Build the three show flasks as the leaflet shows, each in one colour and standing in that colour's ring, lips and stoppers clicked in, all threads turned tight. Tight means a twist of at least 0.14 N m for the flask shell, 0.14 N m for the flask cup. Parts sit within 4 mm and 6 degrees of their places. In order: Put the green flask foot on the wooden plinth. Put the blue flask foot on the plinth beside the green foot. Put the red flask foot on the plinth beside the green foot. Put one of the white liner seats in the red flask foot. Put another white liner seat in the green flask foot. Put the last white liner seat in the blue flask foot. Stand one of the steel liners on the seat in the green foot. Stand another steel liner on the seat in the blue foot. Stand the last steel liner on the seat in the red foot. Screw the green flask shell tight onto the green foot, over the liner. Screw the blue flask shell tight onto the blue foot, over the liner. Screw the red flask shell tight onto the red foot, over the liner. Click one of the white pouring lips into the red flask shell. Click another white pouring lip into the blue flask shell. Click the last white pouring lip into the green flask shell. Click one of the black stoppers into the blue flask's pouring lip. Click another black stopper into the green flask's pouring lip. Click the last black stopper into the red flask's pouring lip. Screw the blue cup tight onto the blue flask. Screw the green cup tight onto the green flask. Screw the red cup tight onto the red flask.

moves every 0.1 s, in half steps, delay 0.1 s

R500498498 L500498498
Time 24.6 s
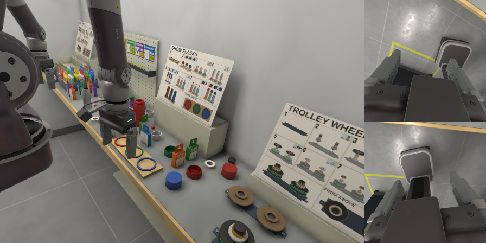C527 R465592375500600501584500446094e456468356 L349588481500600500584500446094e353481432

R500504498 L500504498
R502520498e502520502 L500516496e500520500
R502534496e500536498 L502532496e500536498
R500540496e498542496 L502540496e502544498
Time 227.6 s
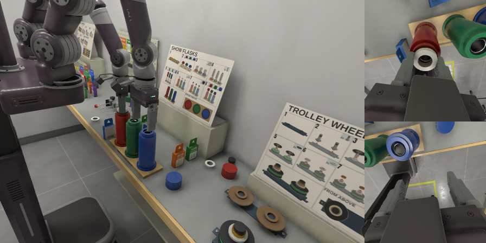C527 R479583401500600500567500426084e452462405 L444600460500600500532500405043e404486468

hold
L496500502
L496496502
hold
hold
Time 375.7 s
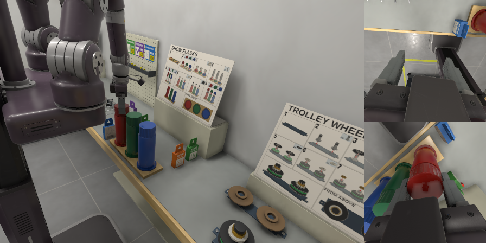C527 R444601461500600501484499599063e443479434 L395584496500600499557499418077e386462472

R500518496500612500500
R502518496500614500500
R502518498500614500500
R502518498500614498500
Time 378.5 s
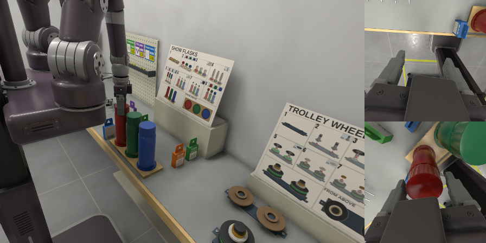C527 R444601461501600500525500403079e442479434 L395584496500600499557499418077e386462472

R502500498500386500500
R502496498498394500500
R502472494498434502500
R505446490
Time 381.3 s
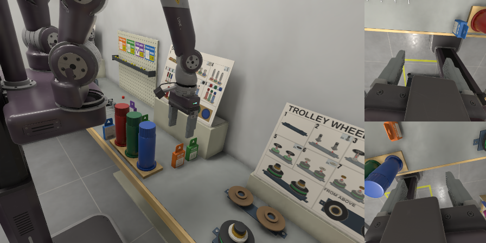C527 R511583396500600499565499424079e478465388 L395584496500600499557499418077e386462472

hold
hold
hold
hold
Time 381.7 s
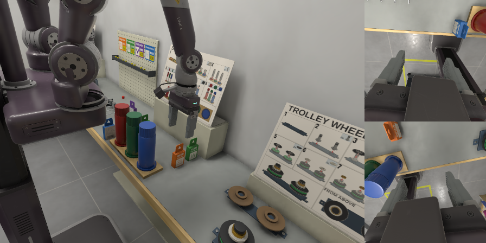C527 R511583396500600499565499424079e478465388 L395584496500600499557499418077e386462472

hold
hold
hold
hold
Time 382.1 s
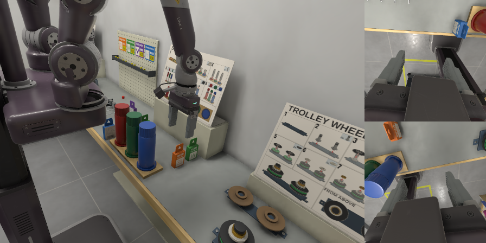C527 R511583396501600499565499424079e478465388 L395584496500600499557499418077e386462472

done
